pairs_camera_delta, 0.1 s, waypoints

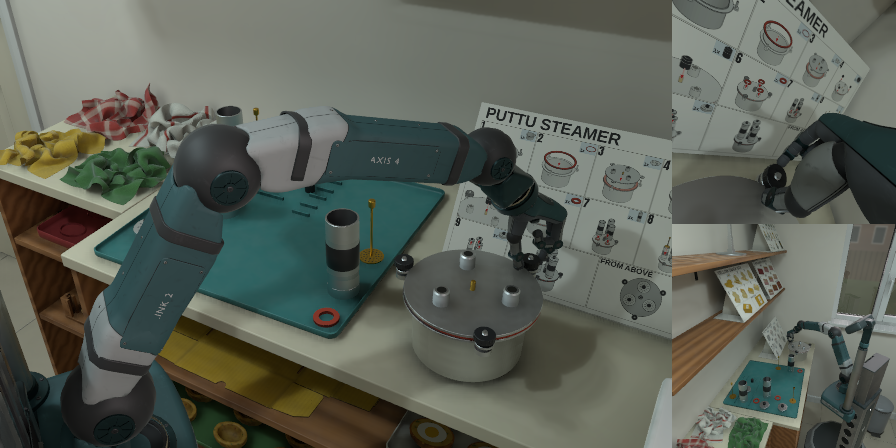R 301 51 1085, 2 83 55, 93 -22 30, 18, tips 14 24 125, 16 69 125, 7 44 69. Base. Camera 781, -2 -83 -56

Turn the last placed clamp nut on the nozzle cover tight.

position x=+0 y=+0 z=+0 rotation rx=+0.0 ry=+0.0 rz=+0.0 grip=-10 thumb thumb_x=-18 thumb_y=+8 thumb_z=+0 index index_x=+17 index_y=-7 index_z=+0 middle middle_x=+0 middle_y=+0 middle_z=-1 | base forward=+0 left=+0 turn_left=+0.0
